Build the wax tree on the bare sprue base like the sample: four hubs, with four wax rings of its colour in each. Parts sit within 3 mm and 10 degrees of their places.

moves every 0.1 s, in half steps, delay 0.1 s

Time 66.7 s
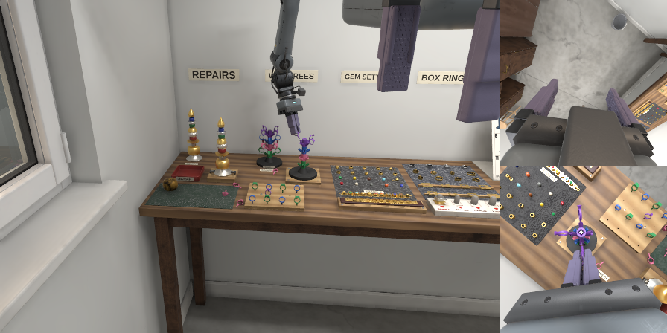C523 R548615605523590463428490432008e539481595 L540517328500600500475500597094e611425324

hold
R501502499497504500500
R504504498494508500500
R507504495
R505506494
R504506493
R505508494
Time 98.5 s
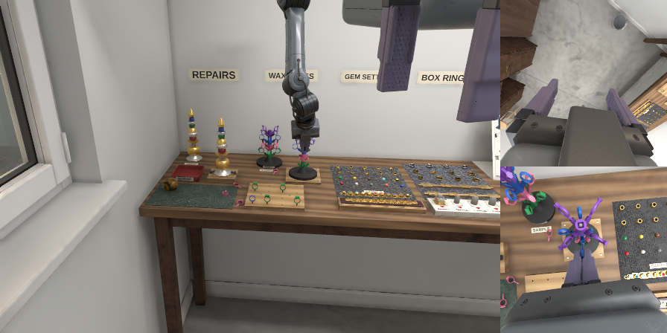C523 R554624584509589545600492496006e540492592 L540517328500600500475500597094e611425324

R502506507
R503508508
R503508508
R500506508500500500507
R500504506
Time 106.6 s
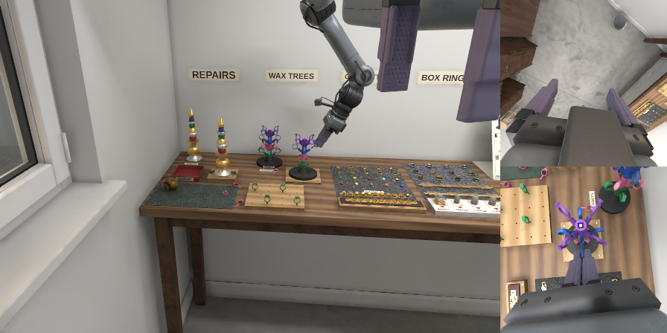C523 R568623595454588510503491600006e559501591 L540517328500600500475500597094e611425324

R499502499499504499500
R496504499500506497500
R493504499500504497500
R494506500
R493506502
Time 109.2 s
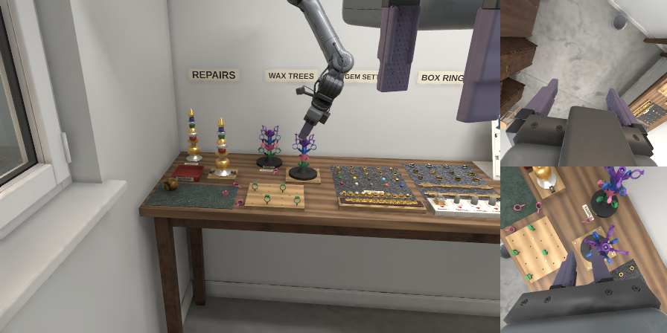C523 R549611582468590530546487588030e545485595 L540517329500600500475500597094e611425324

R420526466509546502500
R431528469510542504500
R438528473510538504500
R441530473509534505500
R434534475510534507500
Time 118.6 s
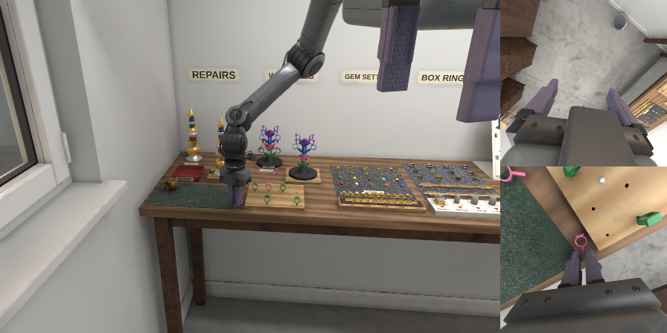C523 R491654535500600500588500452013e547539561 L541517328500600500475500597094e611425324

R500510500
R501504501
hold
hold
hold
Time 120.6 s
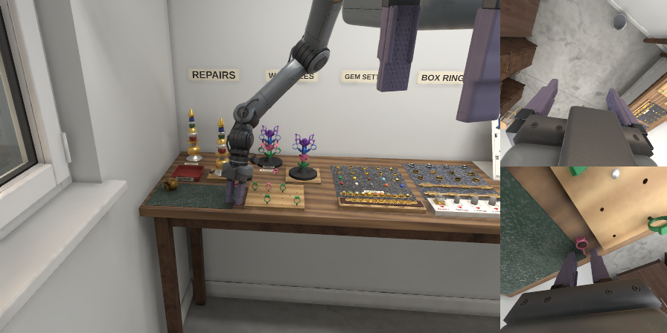C523 R490653537486595473588500452027e552536566 L540517329500600500475500597094e611425324

R503486511460500523500
R505490507467500519500
R503492503474500514500
R500494503482500511500
R500498503490500505500
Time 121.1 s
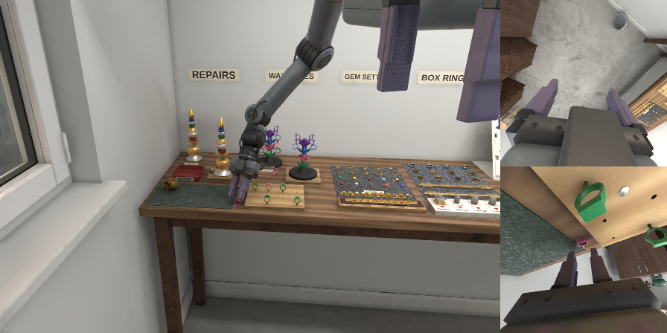C523 R491650539470578446588500452027e556534568 L540517328500600500475500597094e611425324

R500500500
hold
hold
hold
hold
R503512500500498500500
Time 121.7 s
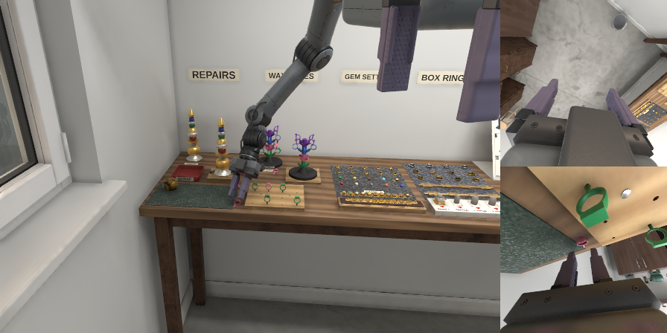C523 R491650539469577443588500452027e555534567 L540517328500600500475500597094e611425324

R503522500
R499522499
R500518500500498500494
R500510500
hold
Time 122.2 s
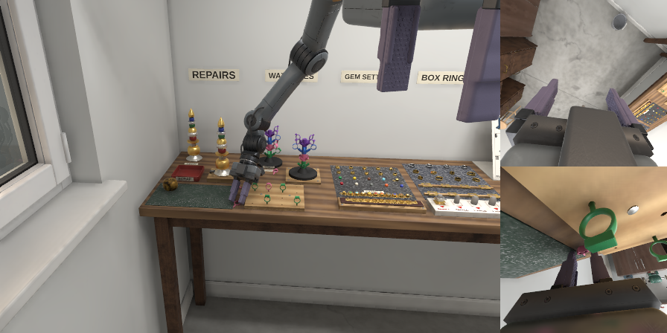C523 R491654539470576443589500454027e550537564 L540517328500600500475500597094e611425324

hold
R501500499503500500500
R503484500511500497500
R504466501519500493500
R506460505536496490500
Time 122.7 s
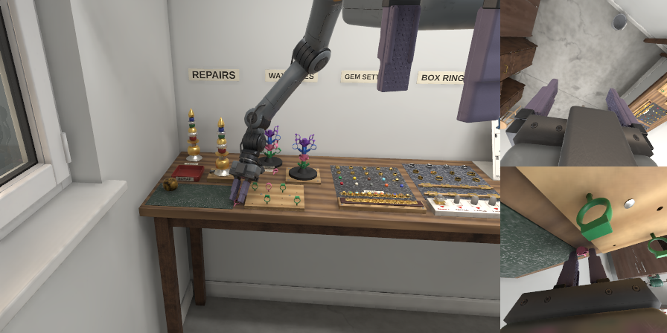C523 R491652539472580447589501454022e553536566 L541517328500600500475500597094e611425324

R510464507550494486500
R515476508556494486500
R523490510557492484500
R527498511557492482500
R528498514557494479500
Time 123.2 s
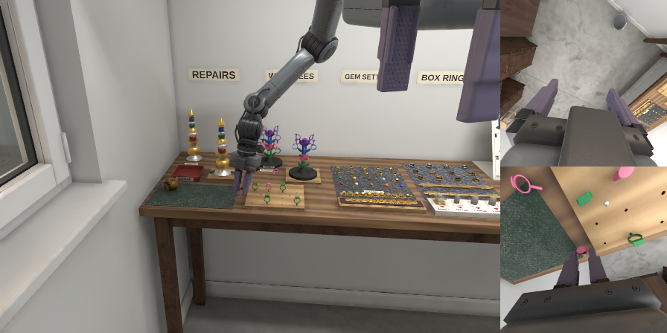C523 R496646541486599490592509462022e560529574 L541517328500600500475500597094e611425324

R528494517557494479500
R529490516557492479500
R528486514557492476500
R523486513555492475500
R518494510553494475500
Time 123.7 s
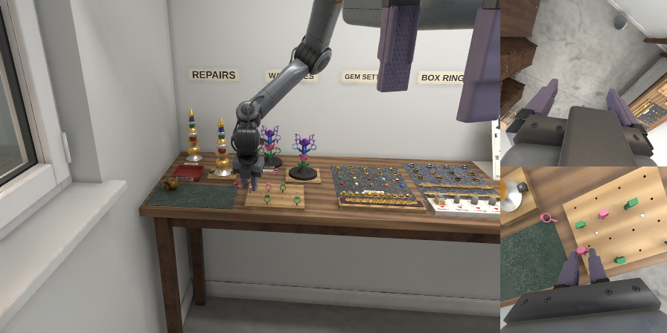C523 R503643545505591541596507473022e553536565 L541517328500600500475500597094e611425324

R516506506547496478500
R507518501532496486500
R501522501518498492500
R500516503
R501508499501500499500
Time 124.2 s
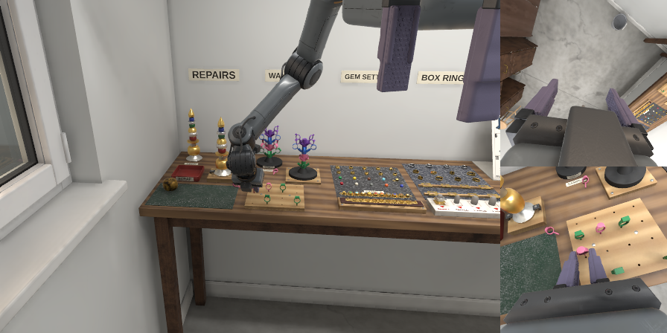C523 R506646547515572567597501477022e544545550 L540517328500600500475500597094e611425324

R503504500
hold
hold
hold
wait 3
R500502500503500508500
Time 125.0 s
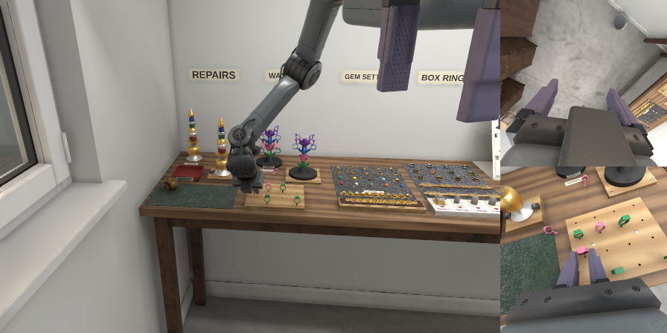C523 R506646547515572567597500477022e544545549 L540517328500600500475500597094e611425324

R499502499506500514500
R499504499503500511500
R497506500502500507500
R499508501
R501512499
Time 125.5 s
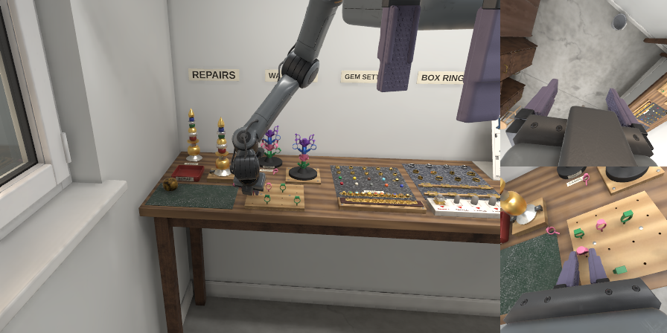C523 R506647547509571570597509478022e542544550 L540517329500600500475500597094e611425324

R501514499
R500512500
hold
R500502500
hold
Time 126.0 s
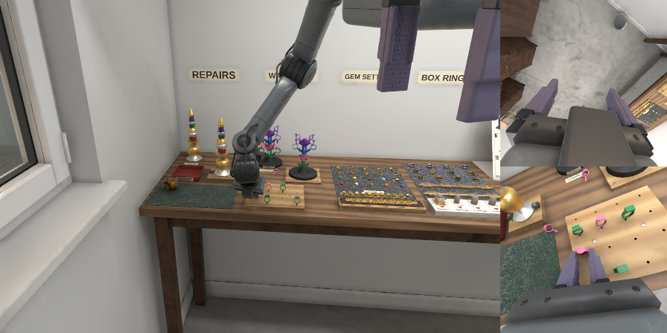C523 R506650546510571570597509478022e540545549 L541517328500600500475500597094e611425324

hold
R500500500500498500504
hold
R500500500500500500500
hold
R501498499
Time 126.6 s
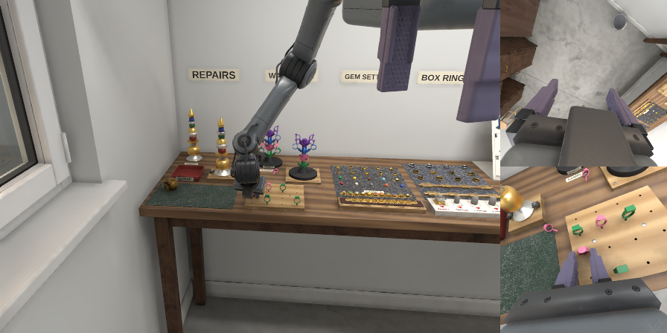C523 R506650546509571570597509478026e540544549 L540517328500600500475500597094e611425324

R499488489499504504500
R497476476498510509500
R497474476495522520500
R499480483493534531488
R500482492492542539500
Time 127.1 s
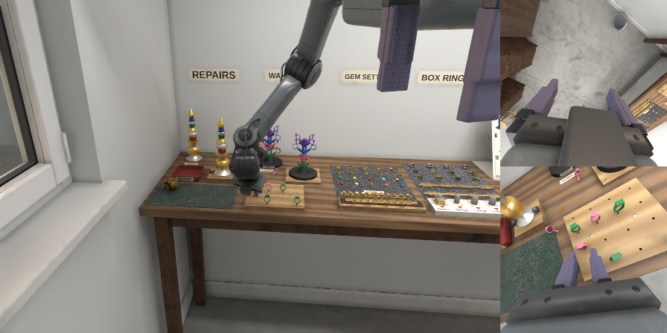C523 R505646542509574567592519466026e544545550 L540517328500600500475500597094e611425324

R500484492491546540500
R501486496492546539500
R503488503490546537500
R505490510489548536500
R508490515490550534500
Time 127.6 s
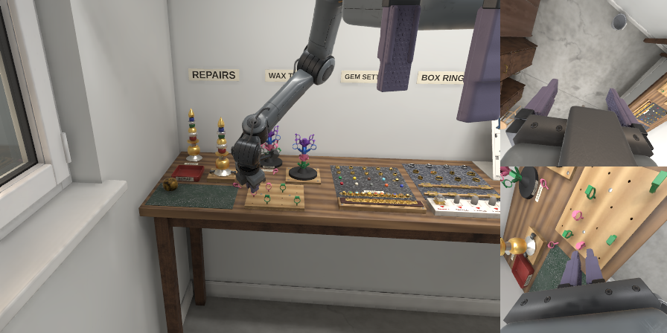C523 R506641541508582556556543429014e555543556 L540517328500600500475500597094e611425324

R508492521490550532500
R508496526490550532500
R512498535490550532500
R515498543490552529500
R517500553489552527500
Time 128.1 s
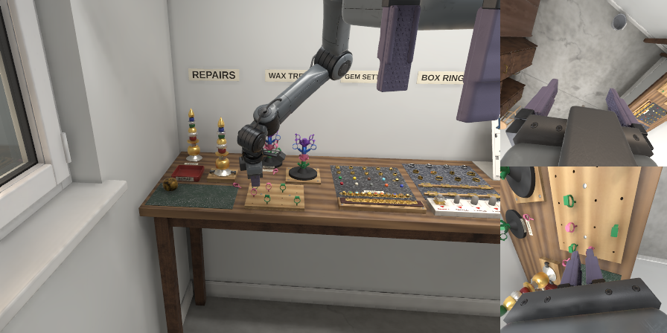C523 R508640549506589545502545410014e569540559 L540517328500600500475500597094e611425324

R520500561487554526500
R522502574488554525500
R525504582490554523500
R527504589490556520500
R528504591490556520500
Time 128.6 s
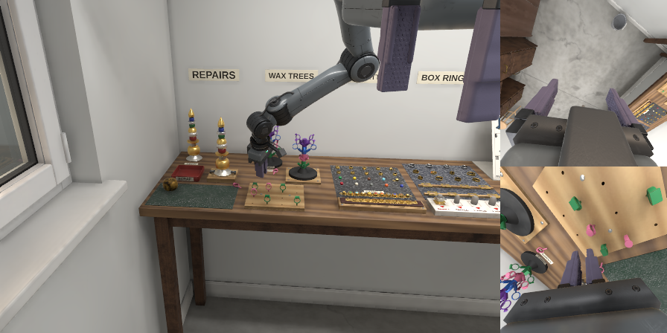C523 R515640568505595531447529420014e587540551 L541517328500600500475500597094e611425324

R527506589490556518500e503520452
R525506585488558516500e484522461
R523508575488558516500e471524466
R523512564488558513500
R518514552488558511500
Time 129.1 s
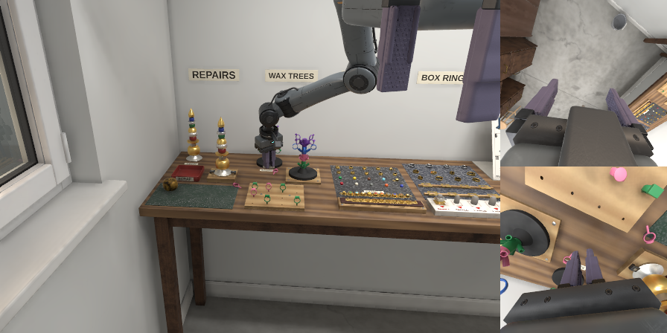C523 R522643591503598518409510459014e586546537 L541517329500600500475500597094e611425324

R512514543489558509500
R511518532488558508500
R510520525488558508500
R505520518489554506500
R503520511490548502500
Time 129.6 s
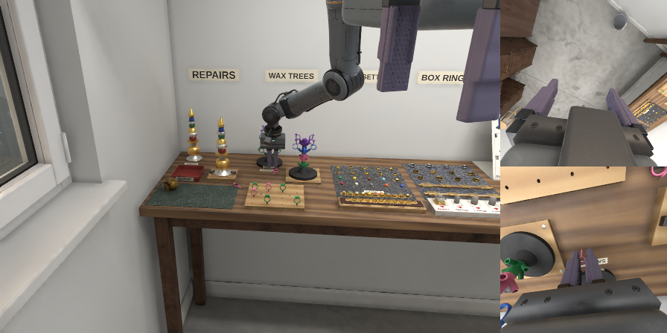C523 R526648600500600505401500513014e572551535 L540517328500600500475500597094e611425324

R500520506494532500500
R500518503497518500500
R503512500
R500504500500502500500
R499502501
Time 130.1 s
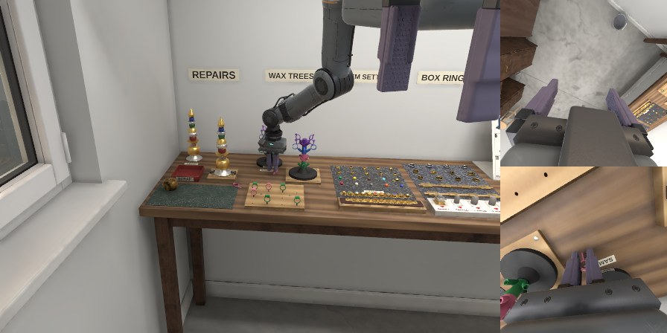C523 R526652601500600500406500535014e565551536 L540517328500600500475500597094e611425324

R499502501
hold
hold
hold
R500510500
R501522499
